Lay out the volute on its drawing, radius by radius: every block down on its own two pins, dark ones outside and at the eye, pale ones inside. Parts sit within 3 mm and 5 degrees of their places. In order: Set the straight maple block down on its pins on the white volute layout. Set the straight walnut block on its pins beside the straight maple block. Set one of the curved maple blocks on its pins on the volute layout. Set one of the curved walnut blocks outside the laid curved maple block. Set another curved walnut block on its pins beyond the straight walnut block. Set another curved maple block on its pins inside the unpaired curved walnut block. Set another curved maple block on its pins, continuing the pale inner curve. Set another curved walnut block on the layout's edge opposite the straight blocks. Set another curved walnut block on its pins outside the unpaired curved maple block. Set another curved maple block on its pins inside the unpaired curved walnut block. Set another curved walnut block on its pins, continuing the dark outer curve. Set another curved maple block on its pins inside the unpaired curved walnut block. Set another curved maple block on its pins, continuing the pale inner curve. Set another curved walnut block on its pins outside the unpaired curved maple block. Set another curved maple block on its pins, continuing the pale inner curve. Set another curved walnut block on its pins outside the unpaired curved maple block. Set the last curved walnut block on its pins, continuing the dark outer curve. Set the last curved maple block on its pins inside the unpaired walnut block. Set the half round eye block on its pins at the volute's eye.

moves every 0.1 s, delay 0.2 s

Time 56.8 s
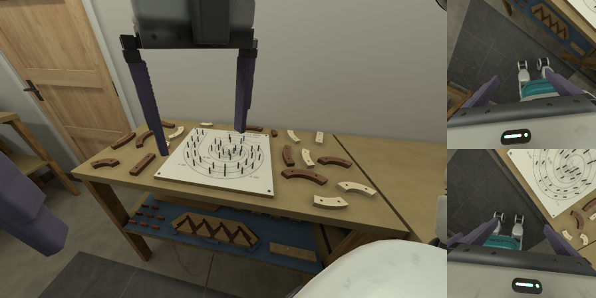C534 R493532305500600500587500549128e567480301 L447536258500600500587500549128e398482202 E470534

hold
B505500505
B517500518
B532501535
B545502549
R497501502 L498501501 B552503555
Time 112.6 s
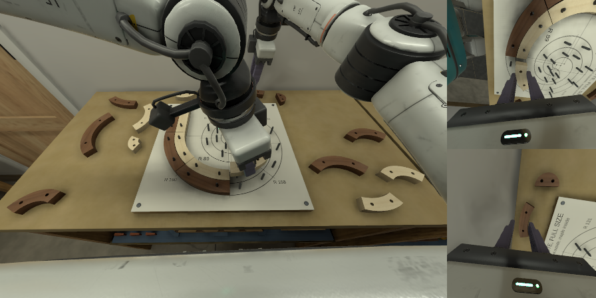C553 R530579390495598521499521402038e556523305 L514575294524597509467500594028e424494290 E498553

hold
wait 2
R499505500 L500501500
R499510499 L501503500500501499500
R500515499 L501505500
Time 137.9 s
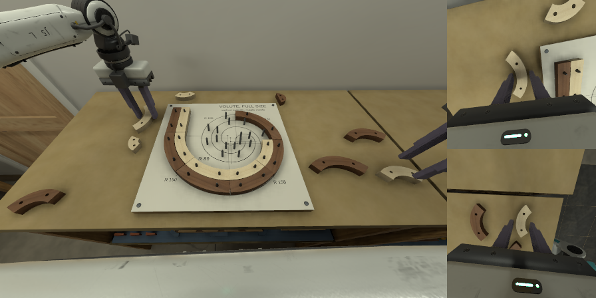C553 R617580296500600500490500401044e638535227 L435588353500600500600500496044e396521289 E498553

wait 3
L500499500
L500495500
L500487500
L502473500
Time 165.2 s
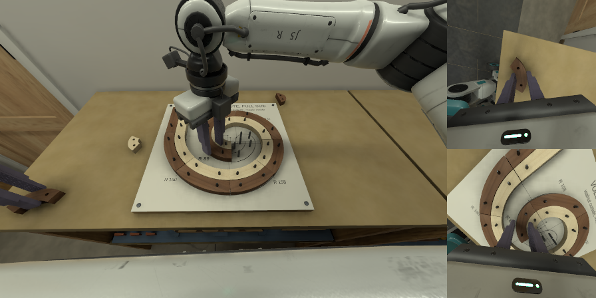C553 R494581313500600499570501572035e568518304 L390588282501600500465500594029e363541214 E498553

R500490500 L504464501500502500500
R500484500 L514467504499509500500
R501481502500501500508 L527477507499517500500
R506487507500502500500 L542489511500526500500
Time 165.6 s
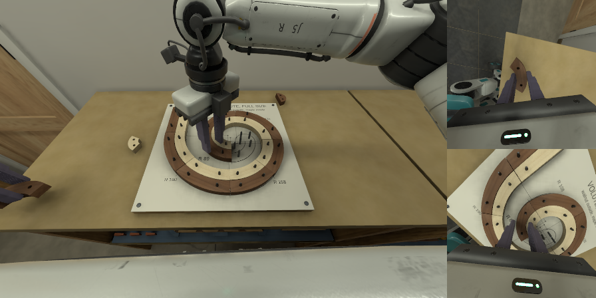C553 R494578314500600499570501572035e568517304 L391576283501600501468499595029e362539218 E498553

R514495513501504500500 L555497514500534500500
R525499525501508500500 L563500516500538500500e507467548
R535500535502511500500 L567500517500540499500e513464553
R542501542502513501500 L568500517500541499500e521464557
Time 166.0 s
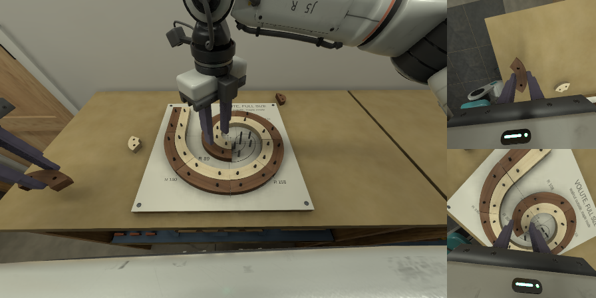C553 R498574318500600500573500568043e570515303 L411571288499600500511500599029e362529233 E498553

R546501546502514501500 L568501517500542499500e529468559
R547500547502514500500 L568500518500542498500e536474558
R547500547503514500500 L568500518500542498500e544479557
R547500547503514500500 L568500517501542499500e550485554
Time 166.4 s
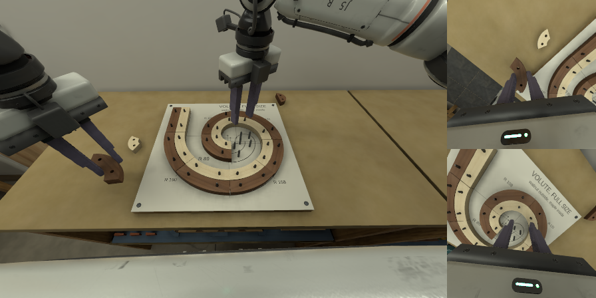C553 R517574337499600503585500552043e582517300 L441571294499600499568501573029e372513258 E498553

R547500548503515501500 L568500518501541499500e553490548
R547500548503515501500 L568500518500541498500e558495543
R546501547503514501500 L568500518500542499500e560500537
R543503543503513500500 L568500518501542499500e563504531
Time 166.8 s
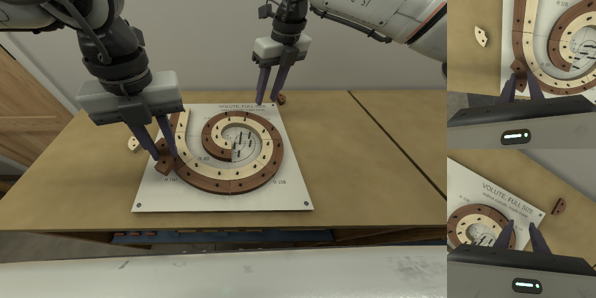C553 R538574358498600506595499531043e589518298 L471571301499600499598501519029e395505282 E498553

R537505538503511500500 L567501519501541499500e563506524
R527510529502508500500 L562501518501538498500e559507517
R516515519502506500500 L555503515501534498500
R507512509 L540505512501525499500
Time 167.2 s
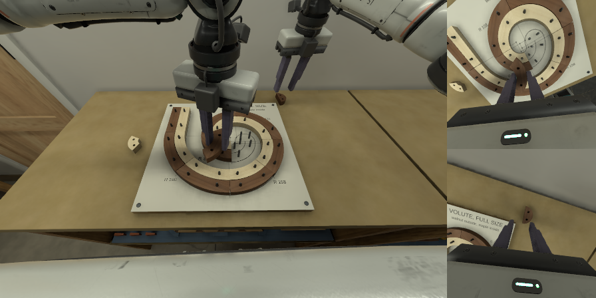C553 R557575375499600509599500513043e586520300 L501571308499600499590501457029e424506296 E498553

R501507503 L525507508501516499500
L512506506501508499500
R499501500500500500500 L504504503
hold
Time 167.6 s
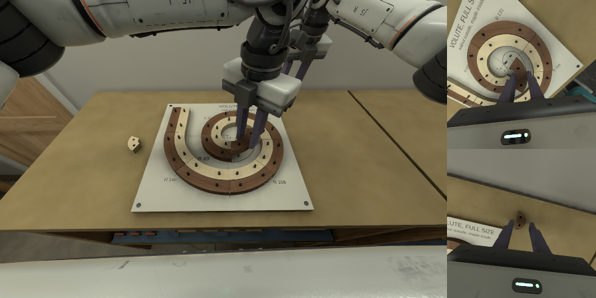C553 R560580379499599510600500510043e585522301 L516574312500600499571500429029e442510299 E498553

hold
L499500501
hold
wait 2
L500502500500501500500
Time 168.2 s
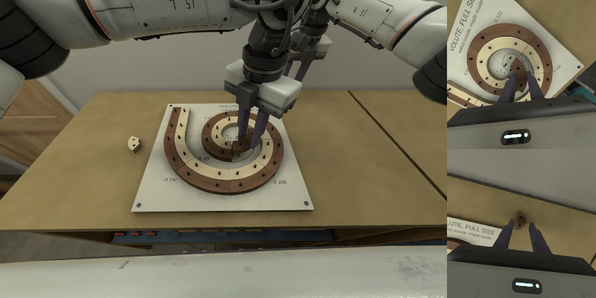C553 R560580379499599510600500510043e585522301 L517574312500600500570500429029e443510299 E498553

L499504501
L499505501
L500505500
L500507500
L500508500
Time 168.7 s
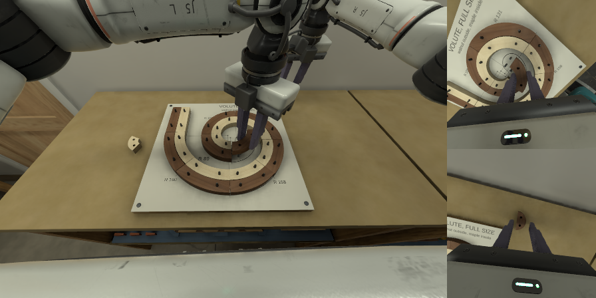C553 R560580379499599510600500510043e585522301 L516576313500600500570500428029e442511300 E498553

L500511500
L500514500
L500512500
L500508500501500500510
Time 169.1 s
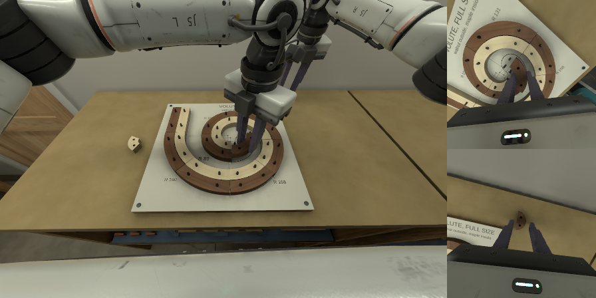C553 R560580379499599510600500510043e585522301 L517580313500600500570500428029e442513300 E498553

L500505500501500500506
hold
L500501500
L498501501500500500500
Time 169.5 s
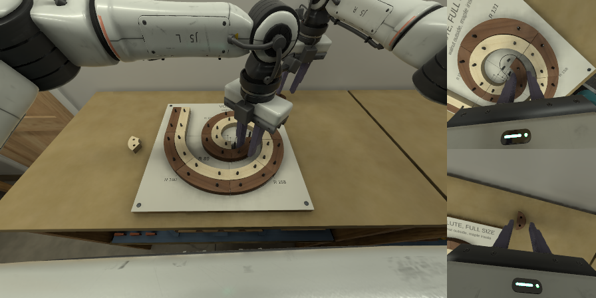C553 R560580379499599510600500510043e585522301 L517584313500600501570500428029e442515301 E498553

hold
L500499500
L500494500
L499487501
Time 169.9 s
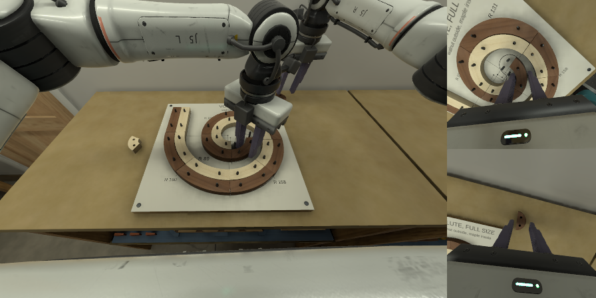C553 R560580379499599510600500510043e585522301 L517584312500600500570500428035e442515301 E498553

L499479500
L498475501500499500512
L492482501500497500500
L483493501500493500500
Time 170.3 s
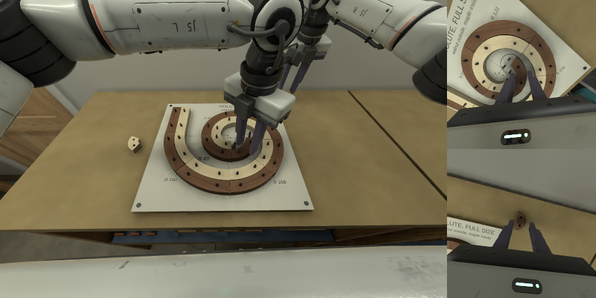C553 R560580379499599510600500510043e585522301 L516579312500600500570500428035e442513300 E498553

L468498503500487500500e470495497
L456500505500482500500e459494494
L447500506499479500500
L442500506499477500500
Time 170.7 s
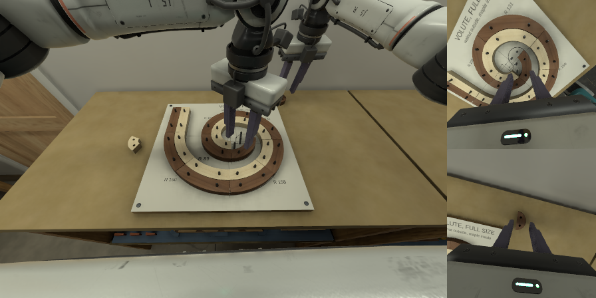C553 R560580379499599510600500510043e585522301 L508574313500600501577500437047e434509299 E498553

L440500507499476500500
L440500506500476501500
L440500506500476501500e455501476
L440500507499476501500e458502474
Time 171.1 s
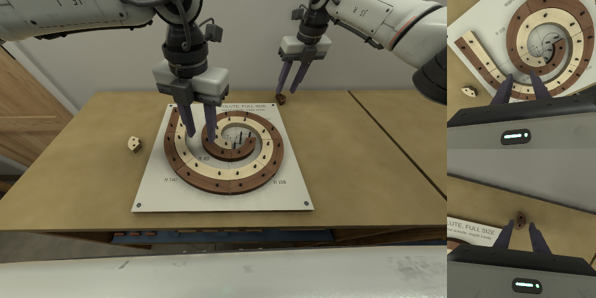C553 R560580379499599510600500510043e585522301 L483574317501600500594499467047e411510294 E498553

L441500507499476501500e461505473
L441501506500477501500e465507472
L445503506500478501500e470508473
L452506505500480500500e476508476
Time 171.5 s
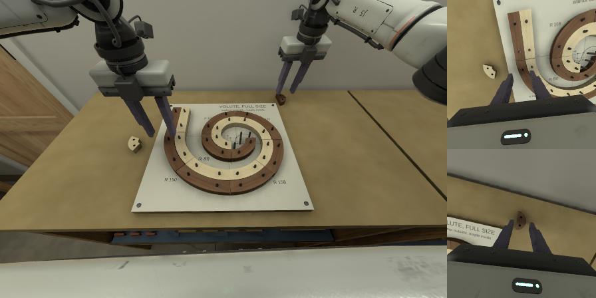C553 R560580379499599510600500510043e585522301 L457574320501600500600499504047e392512282 E498553

L465511504500486500500
L478514502500491501500
L489512501
L497507501500499501500
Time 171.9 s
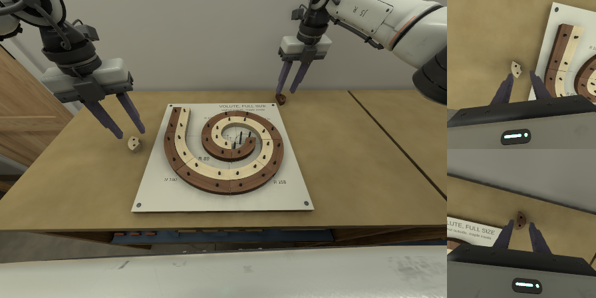C553 R560580379499599510600500510043e585522301 L436577322501600500595499533047e380515272 E498553

L500504501
hold
L500500500
hold
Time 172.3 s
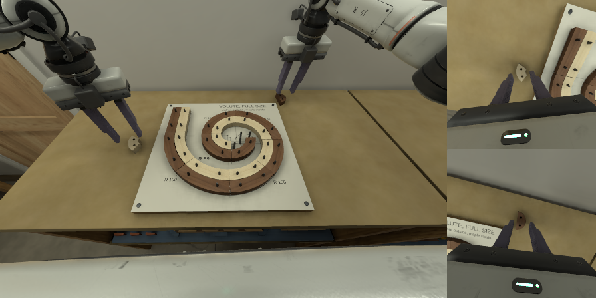C553 R560580379499599510600500510043e585522301 L433580323500600500593500536047e379517271 E498553

hold
L500504500
L500508500
L500512500
L501513500
L501512500
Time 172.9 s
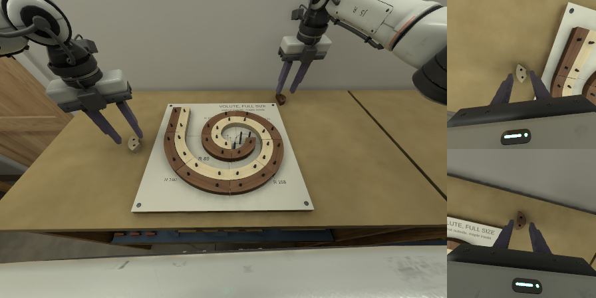C553 R560580379499599510600500510043e585522301 L433582323500600500593500536047e379518271 E498553

L500509500500500499473
L500505500
L500502500500500500500
hold
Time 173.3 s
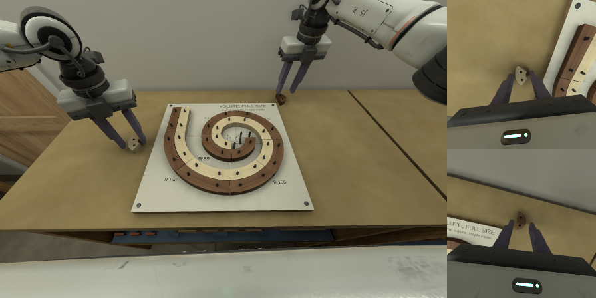C553 R560580379499599510600500510043e585522301 L433587323500600500593500536047e378520271 E498553

hold
hold
hold
hold
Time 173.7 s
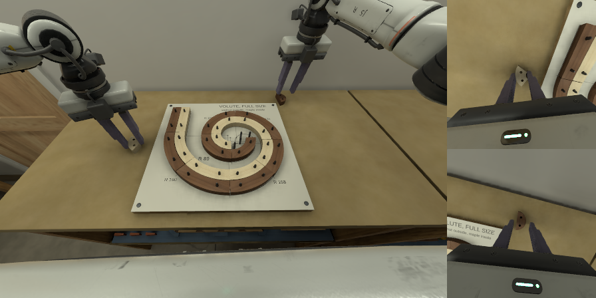C553 R560580379499599510600500510043e585522301 L433588323500600500593500536031e378520271 E498553

L500499500
L500494500
L500487500
L501474500500499500500
L504464500499497500500
L514468499499490500500e510481506
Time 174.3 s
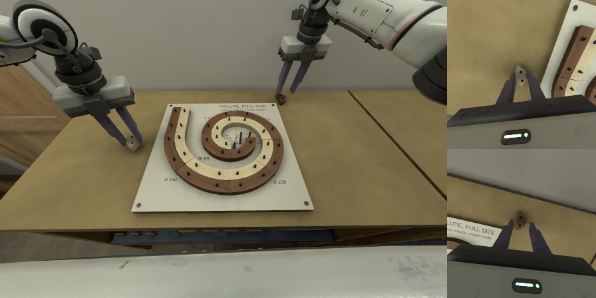C553 R560580379499599510600500510043e585522301 L433584323500600500593500537031e378519271 E498553

L525478499500482500500e515481511
L540489498500471501500
L552496498500462500500
L560499498500457500500
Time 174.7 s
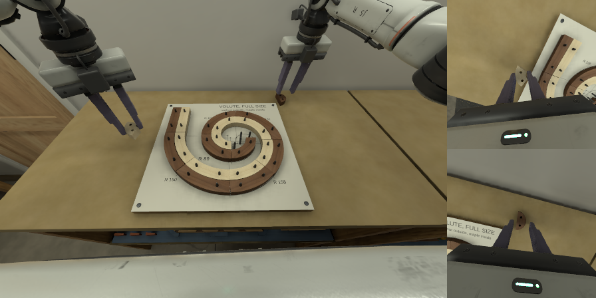C553 R560580379499599510600500510043e585522301 L442571322500600500583500555031e383512274 E498553

L563500497500454499500
L564501497501453499500e545482522
L564500497501453499500e550481519
L564500497500453499500e553483516
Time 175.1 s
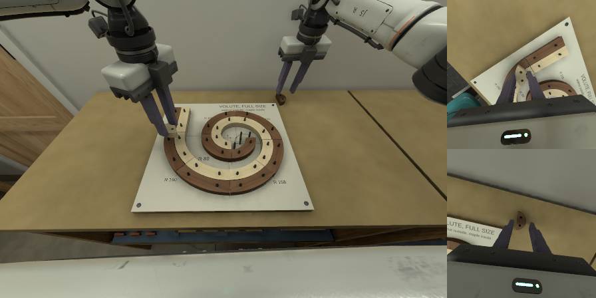C553 R560580379499599510600500510043e585522301 L468571321499600500531501595031e399506285 E498553

L563500497500453499500
L558501498501456499500
L551503498501462499500
L538505499501472499500
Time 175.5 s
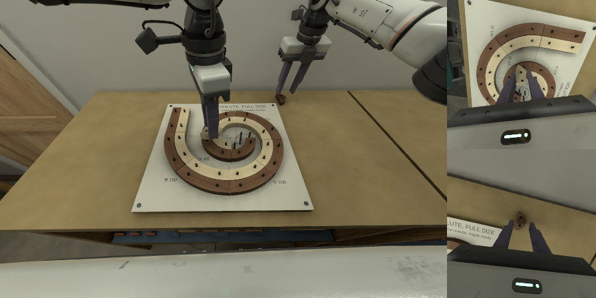C553 R560581379499599510600500510043e585522301 L496571319499600499462500592031e423498292 E498553

L524507500500482500500
L511506500500491499500
L503504500500497499500
hold
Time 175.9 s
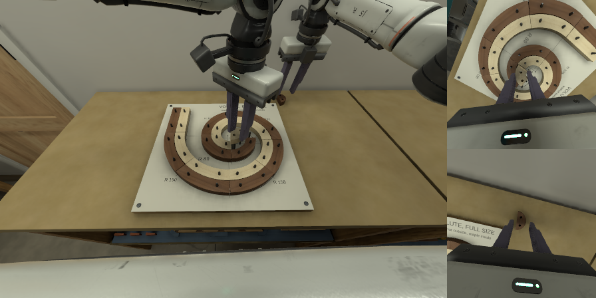C553 R560581379499599510600500510043e585522301 L511574318499600500430500572031e440497294 E498553

hold
L500500500
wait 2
R500504501 L500502500501500500500
R500509501 L501504501
R499512500 L501505501
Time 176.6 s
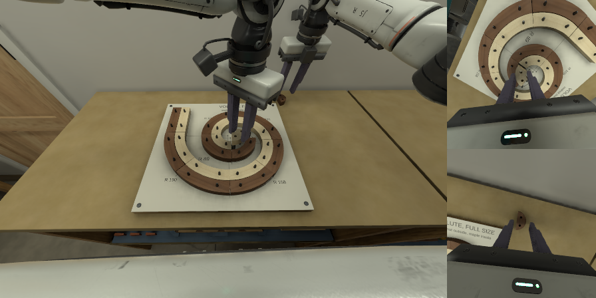C553 R560580379499599510600500510043e585522301 L511574318500600500430500571031e440497294 E498553

R500513500500501500500 L500506501
R500512500 L500506500
R500510500500500500473 L500507500
R500505500 L500509500
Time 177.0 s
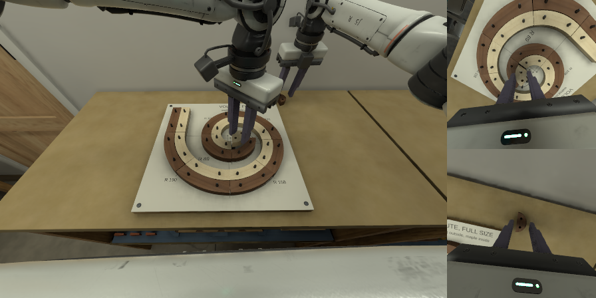C553 R560585379499599510600500509043e585525301 L511577318500600500430500571031e441498294 E498553

R500502500 L500510500
L500507500
L500505499500500501510
L500503499500500501506
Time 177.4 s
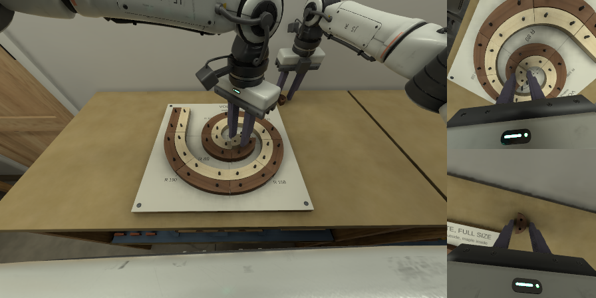C553 R560588379499599510600500509033e585526301 L511580318500600501430500571031e441499295 E498553

L500502500500500500500
hold
R500499500
R500495500
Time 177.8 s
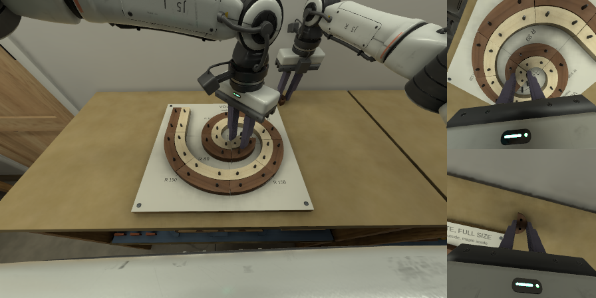C553 R560588379499599510600500509028e585526301 L511582318500600501430499571031e441500295 E498553

R500487500 L499498500
R500473500500501500500 L499493500
R499463499500503500500 L500487500
R497467496500510499500 L500479500
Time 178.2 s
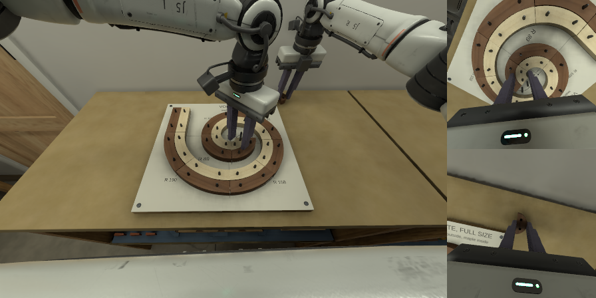C553 R560585379499599510600500509028e585525301 L511582318500600501430499571037e441500295 E498553

R494477493500518499500 L498474500500500500513
R491489489500528500500 L492481500
R489497485500537501500 L483492500e485493495
R488501483499543500500 L468498501e472494494
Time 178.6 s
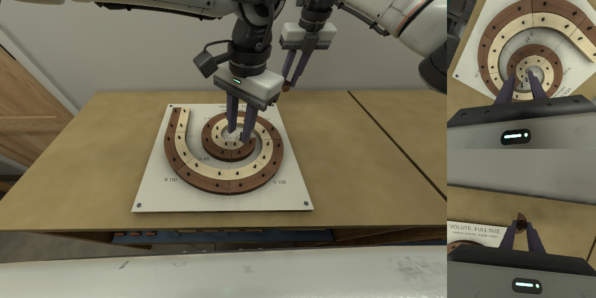C553 R558572377501599511600499493028e583518301 L511573318500600501430499571037e440497294 E498553

R487500483499546500500 L455500501
R485499483500546500500 L446501501
R486500482500546501500 L441500501
R486500482500547501500 L439500501
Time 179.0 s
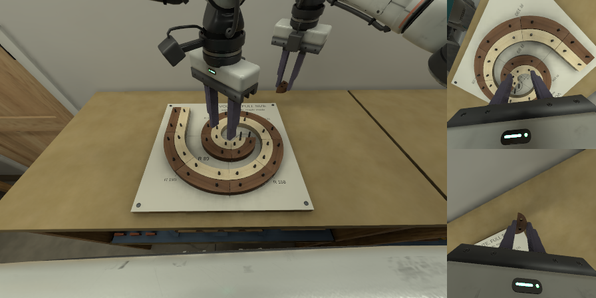C553 R553571370507599508577499436028e584516300 L498571319500600501430499571050e428494291 E498553

R486500483500547500500e494494500 L440500501
R486500483500547500500 L440500501
R486500482500546500500 L439500501e458509474
R487500482500546501500 L439500501e461510472
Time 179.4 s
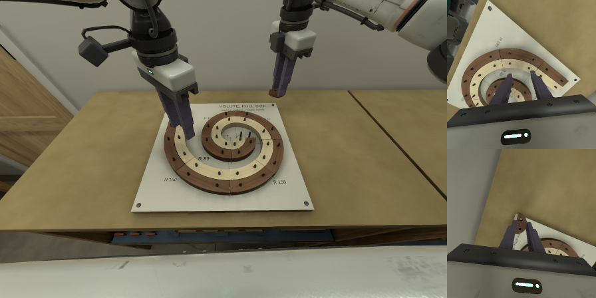C553 R547571363511599502516500401028e582515300 L471571319500600501430500571050e404497284 E498553

R487500483500547501500 L440500501e464513472
R487500483500547500500 L441500501e469513472
R486500482499546500500 L443500501499500501500
R486500482500546500500 L452500501
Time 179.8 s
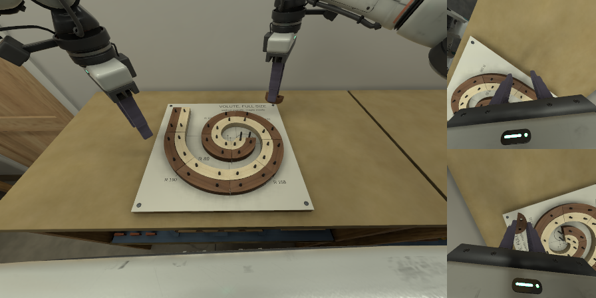C553 R541571355509600495448500415028e581514300 L444571320501600501430500571050e386502272 E498553

R487500483500547500500 L464500501
R487500483500547500500 L478500500
R486500483500546501500 L489500500
R486500483500546501500
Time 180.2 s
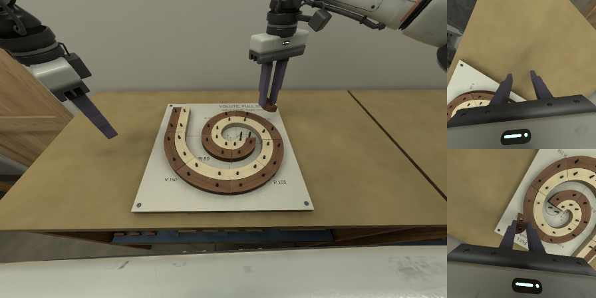C553 R535571347504599490405500469028e583513299 L423571321500600500430500571050e376508262 E498553

R487500483499547500500e510493494
R487500482499547500500e510491493
R486500482500546500500e510491493
R486500483500546500500 L500500500
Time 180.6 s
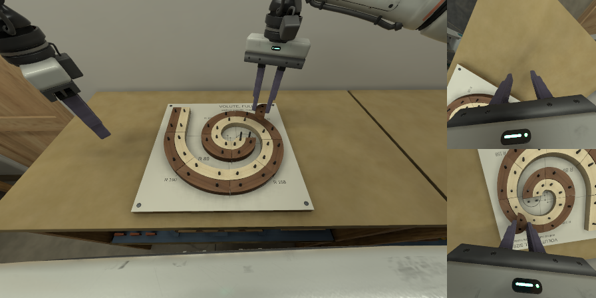C553 R528571339496599491408500539028e588511297 L420571321500600500430500571050e375509261 E498553

R486500483499546500500
R488501484499543501500
R489502486500538501500
R492505490500528500500
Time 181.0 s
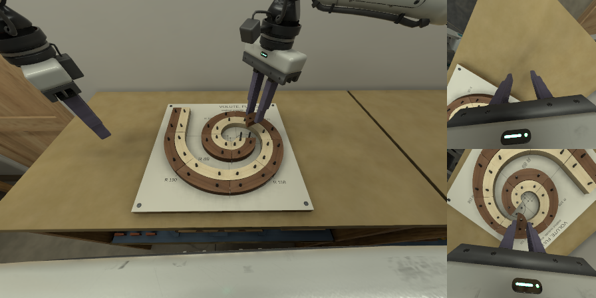C553 R522571332491600496455500589028e591508294 L420571321500600500430500571050e375509261 E498553

R495507494499518500500
R497506497499509500500
R500504499
hold
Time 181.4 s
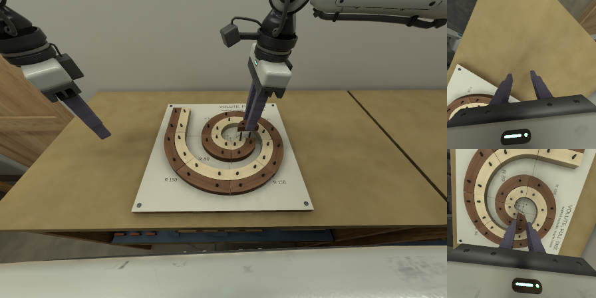C553 R518573327489599500498500600028e592505293 L420571321500600500430500571050e375509261 E498553

hold
hold
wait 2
R499501500501501500500
R499503500
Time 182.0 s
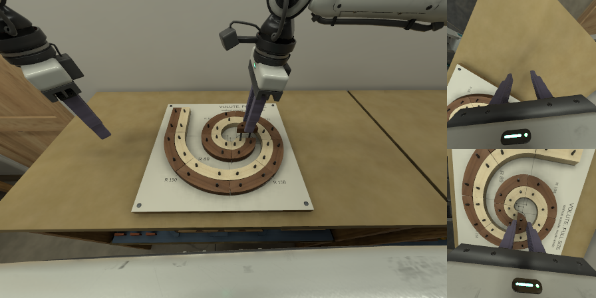C553 R518574327490599500500500600028e592505293 L420571321500600500430500571050e375509261 E498553

R500505500
R500506500
R500507500
R500507500
